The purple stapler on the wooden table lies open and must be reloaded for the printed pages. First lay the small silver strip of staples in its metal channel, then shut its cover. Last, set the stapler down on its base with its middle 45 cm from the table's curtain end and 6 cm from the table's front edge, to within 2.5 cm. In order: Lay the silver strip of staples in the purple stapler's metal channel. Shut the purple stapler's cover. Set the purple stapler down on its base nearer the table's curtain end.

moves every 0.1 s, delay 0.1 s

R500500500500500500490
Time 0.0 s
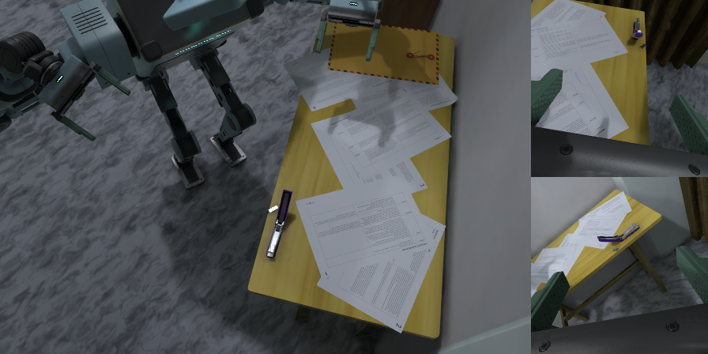C561 R418679384581536455444528422110e320714410 L544689434477550416405507530110e577718529

R503502498
R507505496501501502483
R516511492502502504500
R526516488503503506490
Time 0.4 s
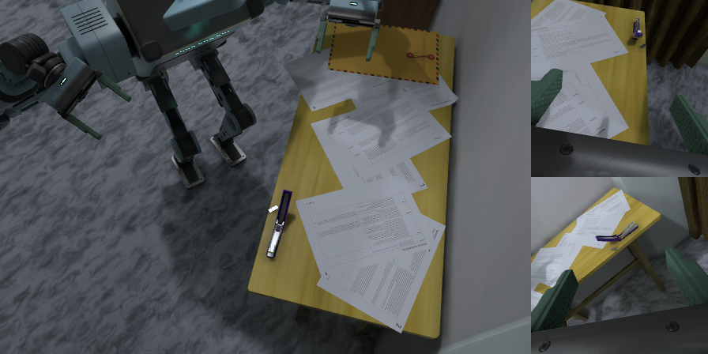C561 R423682381579541454441528424084e320710410 L544689434477550416405507530110e577718529

R534521487503503508500
R539525490503504509490
R542526494504505509500
R543527498504505509490
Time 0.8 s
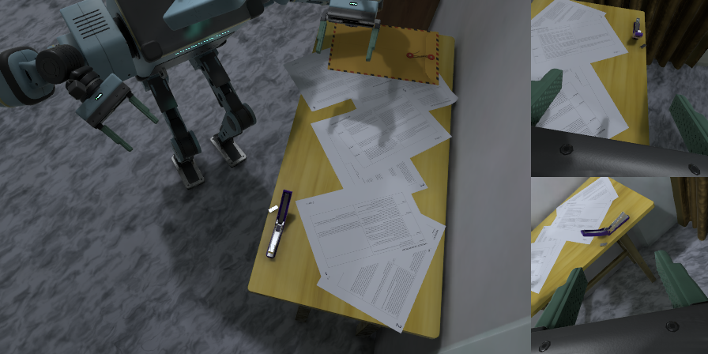C561 R438692378571552452434524429071e325684405 L544689434477550416405507530110e577718529

R543527499504504509500
R543528499505504510490e555442483
R543527497505504510500
R543527496504504510490
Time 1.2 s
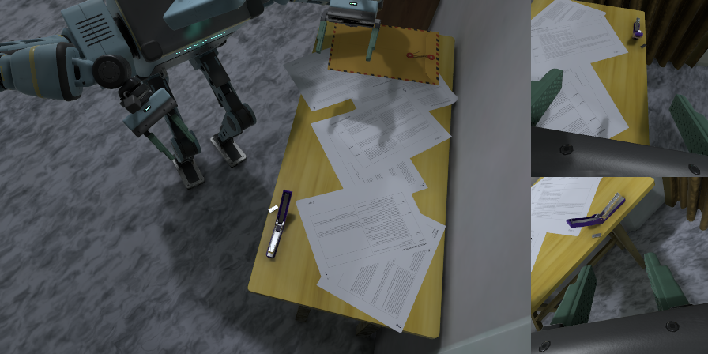C561 R457704377559566453427518435051e348658398 L544689434478550416405507530110e577718529

R542527495504504509500e567475485
R542527494504504509500e564494479
R538524495504504508500e556510477
R531520496504503507500e545516481
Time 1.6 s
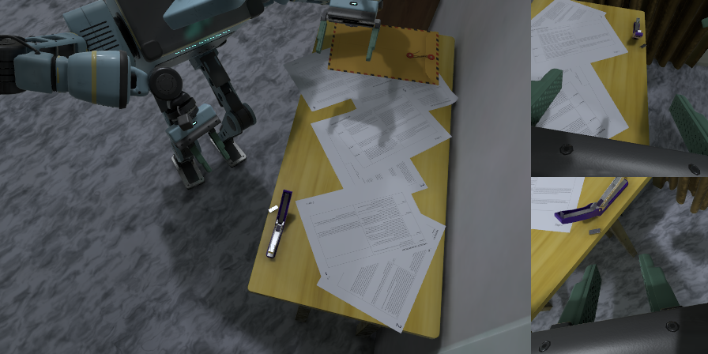C561 R475716374545576454420511441041e376653390 L544689434478550416405507530110e577718529

R527517496503503506500e537522481
R523515497502502505500e530535477
R517513498502501504500e522547475
R512509499501501503500e516556476
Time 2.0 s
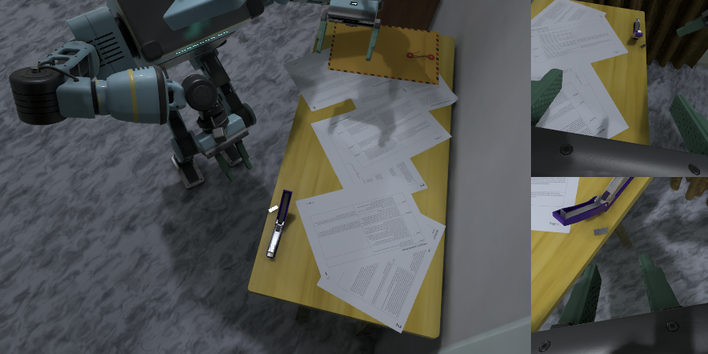C561 R485723373537582456418507443041e390668380 L544689434477550416405507530110e577718529

R507506498501501502500e512558480
R502504497e506537489
Re501514497
hold
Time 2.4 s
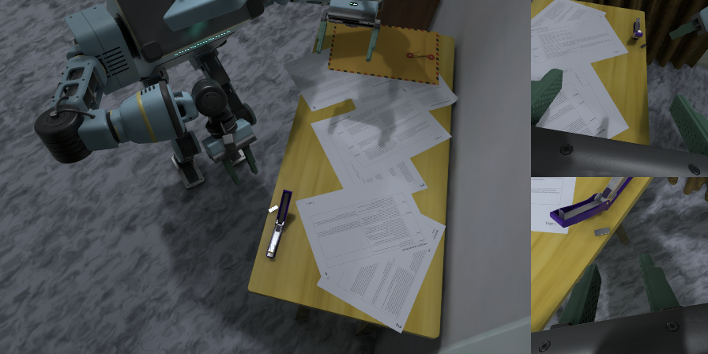C561 R486724372535583456417506444041e393684375 L544689434477550416405507530110e577718529

hold
hold
hold
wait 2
R498498498499501500500
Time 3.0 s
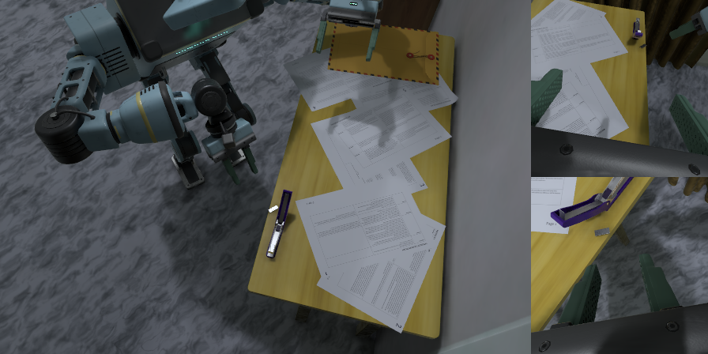C561 R487724372535582456417506444041e393684375 L544689434477550416405507530110e577718529

R495495495
R492493493498501500500e492491502
R489491490496501501500e490487503
R486488488495502502500e489488503
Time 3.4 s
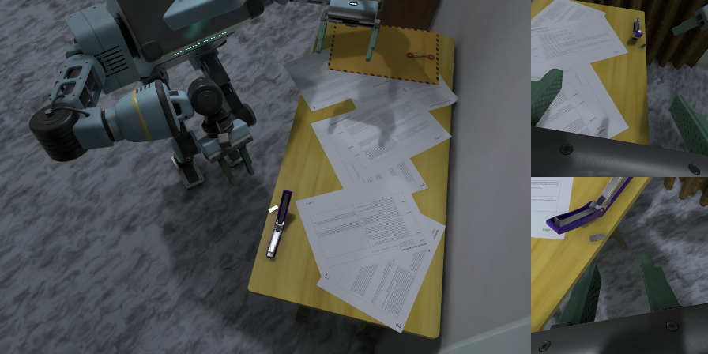C561 R483721369534581452416503445041e390681376 L544689434477550416405507530110e577718529

R482486486495503502500e485489503
R479484484495503501500e481485505
R476481483494503501500e478482507
R474478483494504502500e477482508
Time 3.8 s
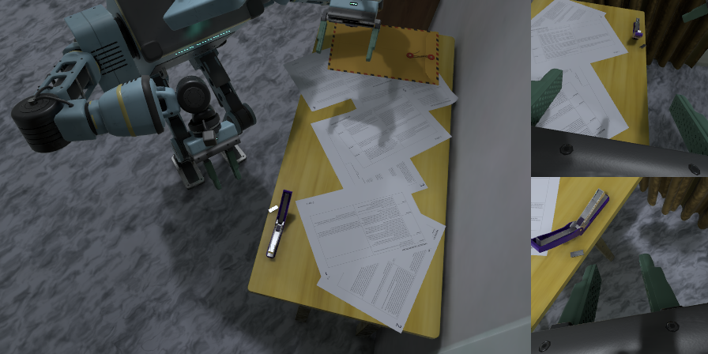C561 R474714362530577444414497449041e382674378 L544689434477550416405507530110e577718529

R471477482494504502500e476484509
R467476481493505502500e472486510
R463475482493505501500e470485513
R461474484493505501500e468486515
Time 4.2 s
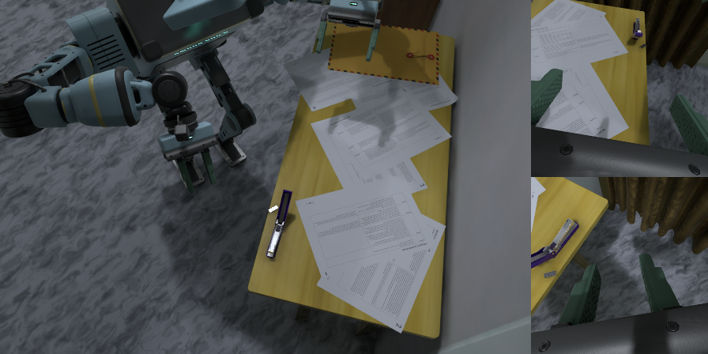C561 R460703354524572435411490456041e370668383 L544689434477550416405507530110e577718529

R459473486494506501500e467488516
R458475488495506500500e467491518
R456477490495506500500e465494519
R455480492496506500500e465498519
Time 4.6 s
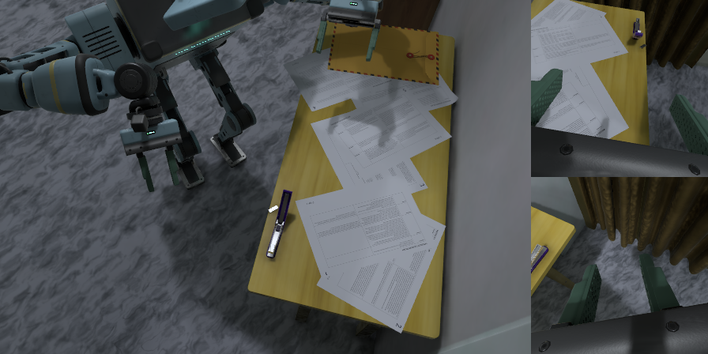C561 R441692348518566427407487465041e355664391 L544689434477550416405507530110e577718529

R454483493497506499500e466501520
R455488495498506499500e466506520
R456492497499506499500e468509519
R458498499500505499500e469514518
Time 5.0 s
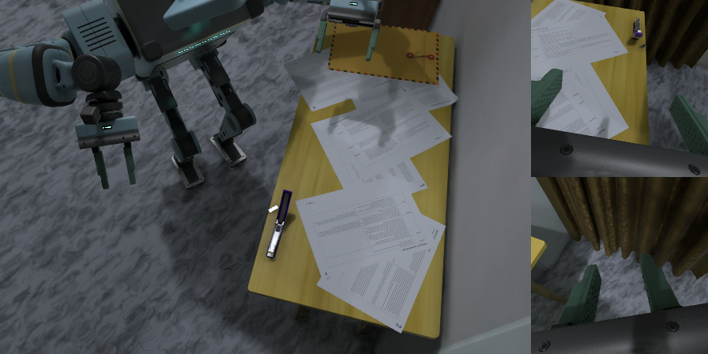C561 R421687346513563423404487474041e339666399 L544689434477550416405507530110e577718529

R461504500501503499500e471519516
R465510501502502498500e474522515
R470514502503502498500e477524512
R475518503504501499500e482527508
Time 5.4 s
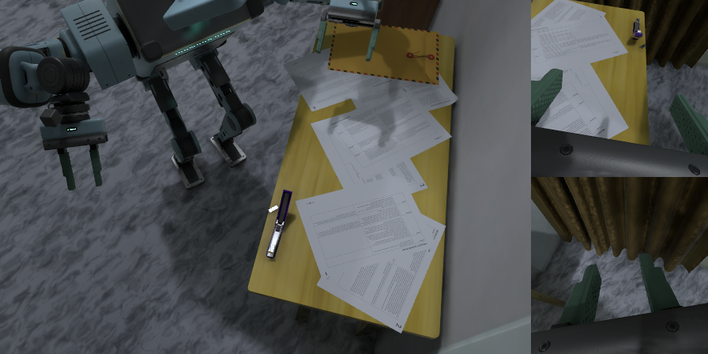C561 R406690347512564424403491476041e327676406 L544689434477550416405507530110e577718529

R481522503505499499500e485527507
R488524505505497498500e488529505
R494524506505496498500e492529502
R500525507505495499500e495529499
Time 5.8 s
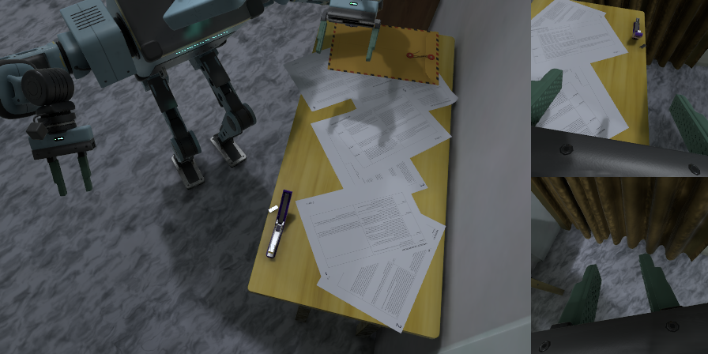C561 R400700349517569430404495472041e322690408 L544689434477550416405507530110e577718529

R506526507505493499500e499530496
R510524508504492499500e501527496
R513523509504492499500e503524494 Le500499502
R516521509504491500500e506523492
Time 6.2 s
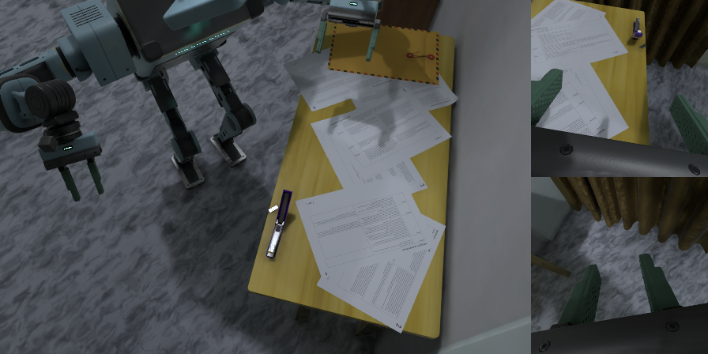C561 R404711352526573437408499461041e322702406 L544689434477550416405507530110e577718529

R518518509503491500500e508520491
R518516510502491500500e509517492
R518513510502491500500e509515492
R518511509502492500500e509515491
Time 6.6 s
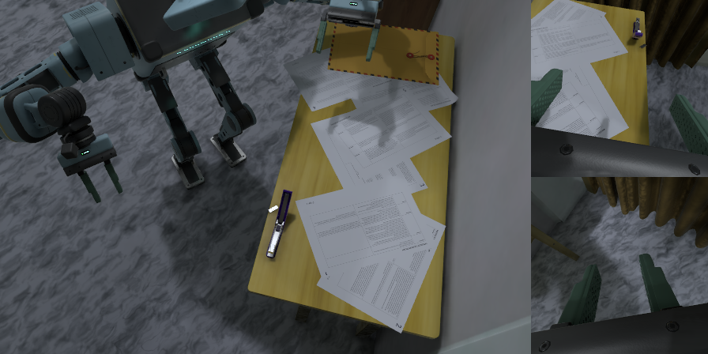C561 R412718357534575444414500448041e326710402 L544689434477550416405507530110e577718529

R517509509501493500500e508513492
R514507508501493500500e507509494
R512505507501494500500e506506495
R510504505500496500500
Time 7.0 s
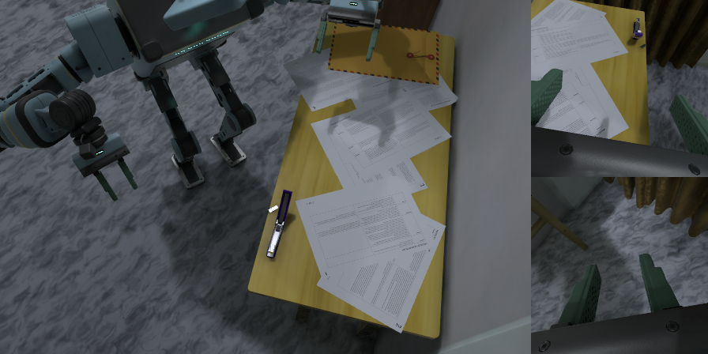C561 R419721360539576449420501440041e329715399 L544689434477550416405507530110e577718529

R507503504500497500500
R504502502
R502501501500499500500
hold
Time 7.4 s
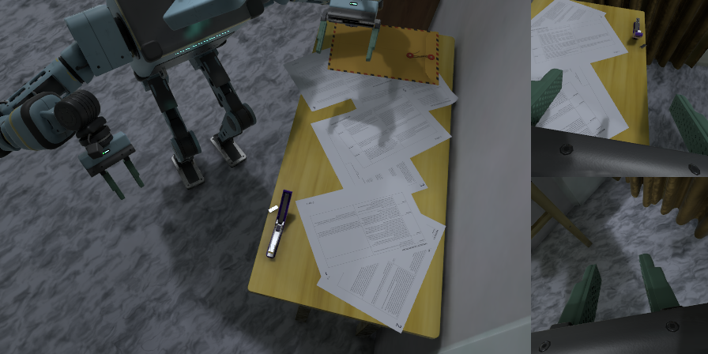C561 R421722361541576450422501437041e331716398 L544689434477550416405507530110e577718529

hold
R505500501
R513501502501501501500
R526503502502502502500
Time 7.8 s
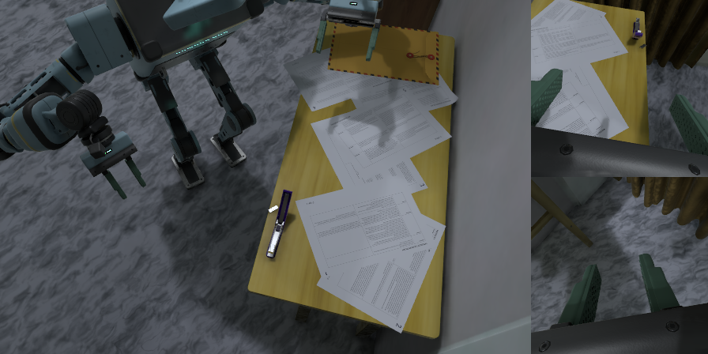C561 R425723362540577450421501438041e335719395 L544689434477550416405507530110e577718529

R538504504502502502500e550515468
R546504505502502502500e551501469
R549503506503502502500e550490472
R550503506503503502500e549484476
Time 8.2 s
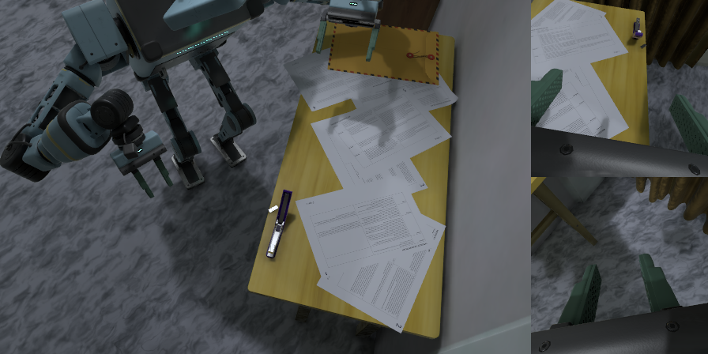C561 R442724364536580452420501440041e357721381 L544689434478550416405507530110e577718529

R550504506503503502500e548480481
R550504506503502502500e546477485
R550504506502502502500e548480489
R550504506502502502500e550483493
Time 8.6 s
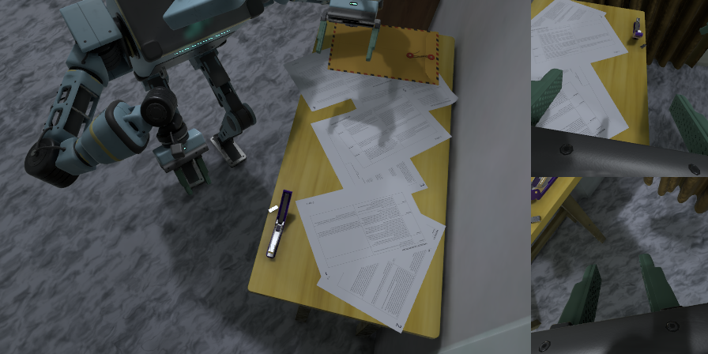C561 R465726367531583454417500444041e379712374 L544689434478550416405507530110e577718529

R550505506503502501500e550484497
R550506506503502501500e550490501
R549509504503502501500e548497504
R544515499503502501500
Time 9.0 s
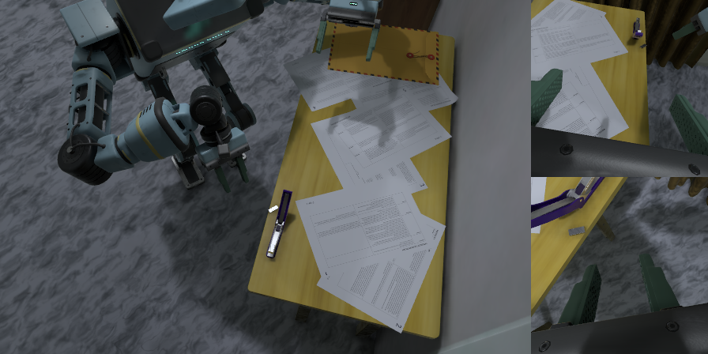C561 R487728369527586457415500447041e401707374 L544689434478550416405507530110e577718529

R536520495502502501500
R524520493501501501500
R515517494501500500500
R508511496
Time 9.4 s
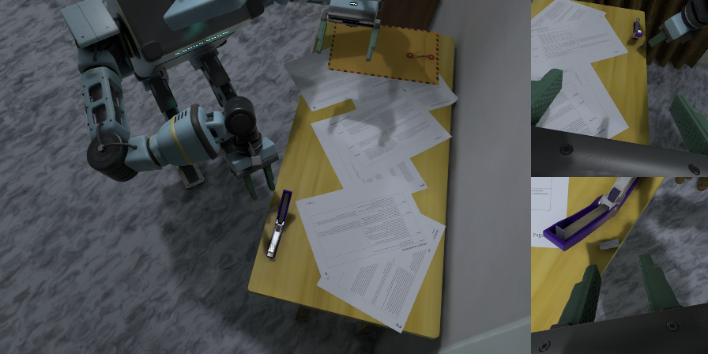C561 R499737366525588458414500448041e412710377 L544689434477550416405507530110e577718529

R503506497
R501503498
hold
hold
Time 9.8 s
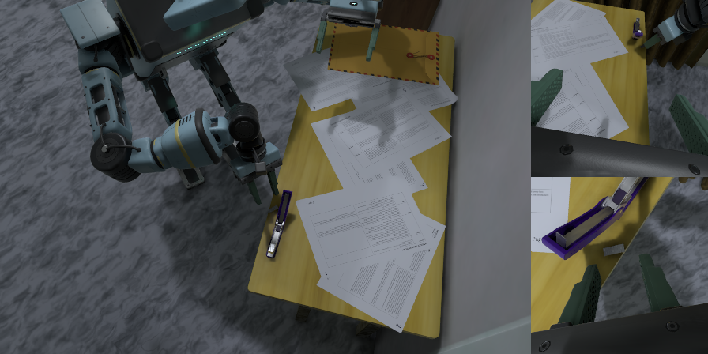C561 R500738366525587459414500448041e412711377 L544689434477550416405507530110e577718529

hold
R503504497
R506508494499500500500
R509512491
R510514490499499500500
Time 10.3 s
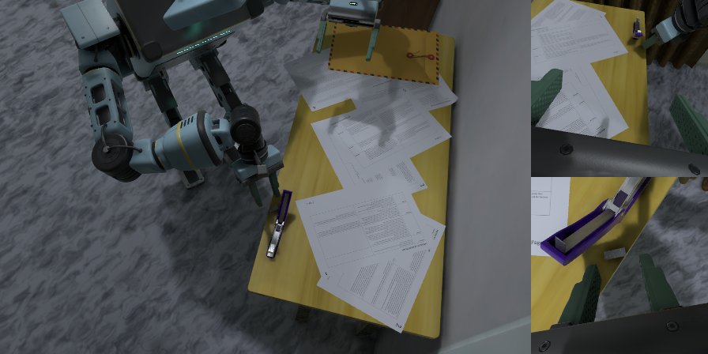C561 R502740364525587458414500448041e414712377 L544689434477550416405507530110e577718529

R508511491
R505507494
R502503497
hold
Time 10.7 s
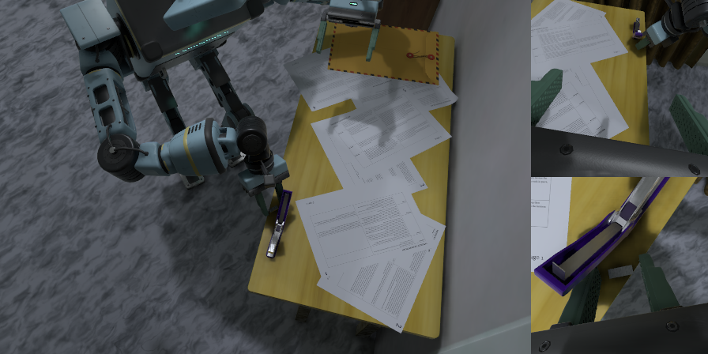C561 R505745360526587458415499448041e415713378 L544689434477550416405507530110e577718529

hold
R500500500500500500482
hold
hold
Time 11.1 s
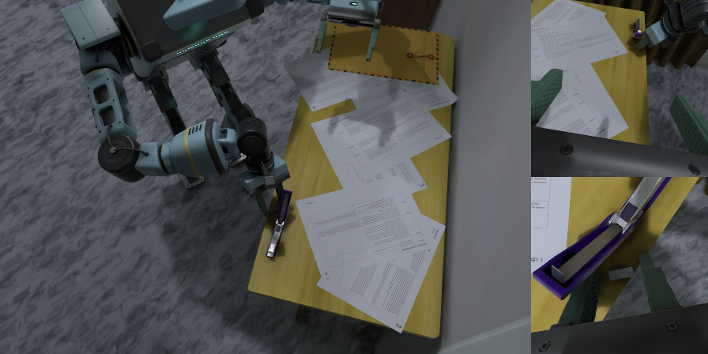C561 R505745360526587457415499448032e415713378 L544689434477550416405507530110e577718529

hold
hold
hold
R499499501500497500500
R498498501499494500500
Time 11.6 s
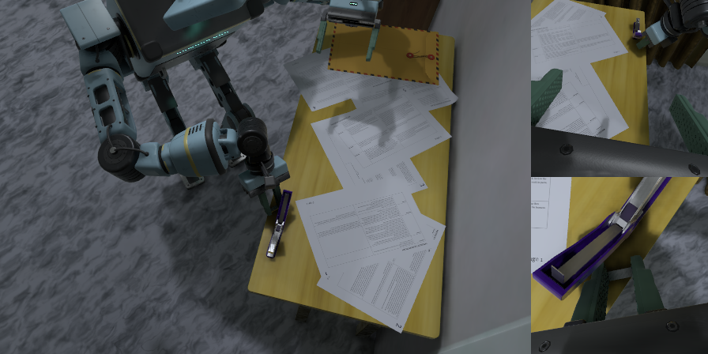C561 R505744360526587458416499446024e415713378 L544689434477550416405507530110e577718529

R497497501499489500500
R497496502499485501500
R497495501499483501500
R498495499498483501500
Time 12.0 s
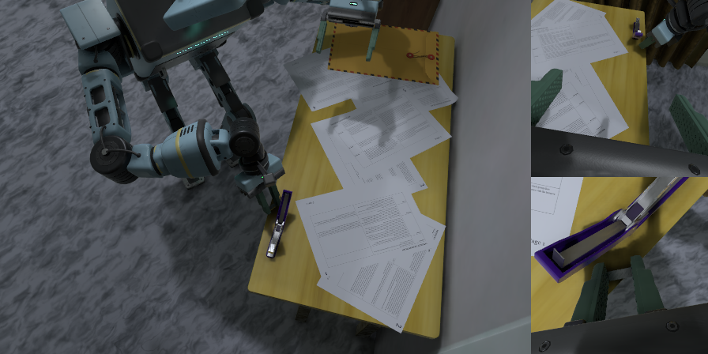C561 R503743361534586462429497430024e410713376 L544689434477550416405507530110e577718529

R498495498498483501500
R498495497499483501500
R498495496499482501500
R498494495499483501500
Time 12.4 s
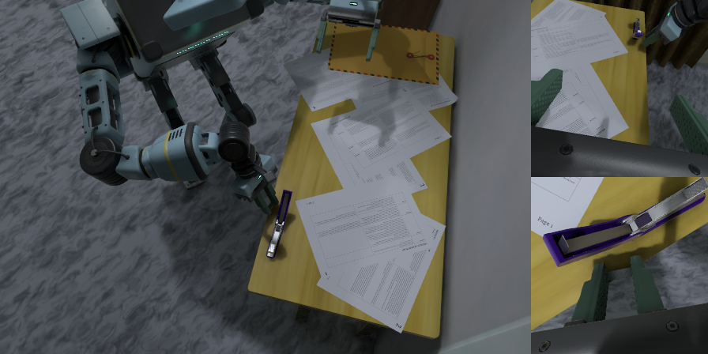C561 R502740360541586470450494414024e405712375 L544689434477550416405507530110e577718529

R497487490499484501500
R497479482499485501500
R498477475499489501500
R499478472499493500500
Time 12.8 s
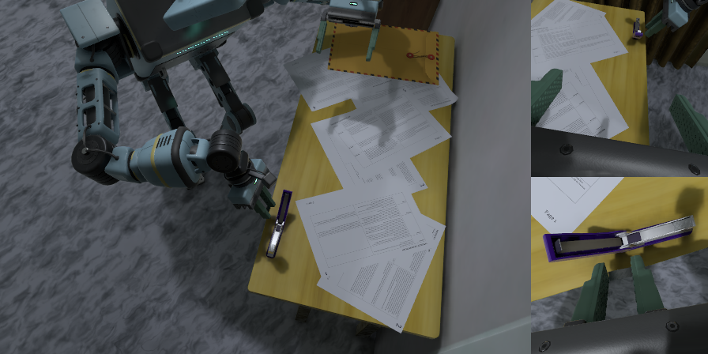C561 R501732351545586478471491405024e403708374 L544689434477550416405507530110e577718529

R499484477
R500491483500498500500
R500496489
R500497494
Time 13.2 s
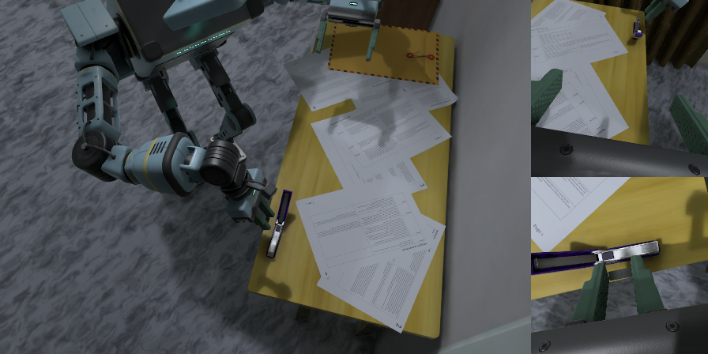C561 R501728344546586479473491404024e405705375 L544689434477550416405507530110e577718529

hold
hold
hold
R502504498499500497500
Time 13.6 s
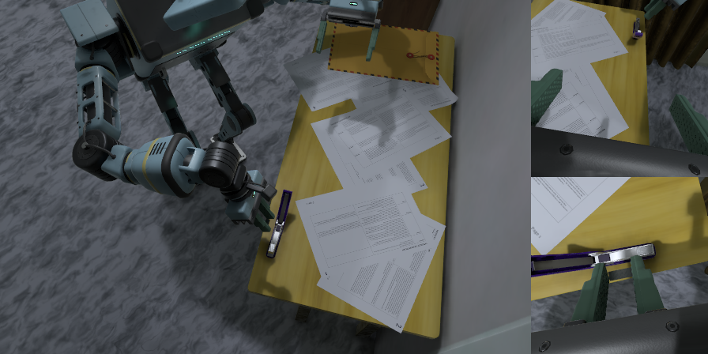C561 R501727344546586479473491404024e405705375 L544689434477550416405507530110e577718529

R505509497497500494500
R508514495496500489500
R511518494495500485500
R509518495496500487500
